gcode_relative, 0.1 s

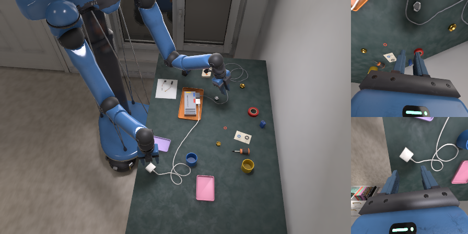R 606 -249 885, 5 0 -100, 60 80 3, 57. L 593 322 939, 29 20 -94, -1 98 21, 24. Base. Camera 1118 -573 2127, -41 39 -82, 70 72 0

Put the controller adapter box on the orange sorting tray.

M2
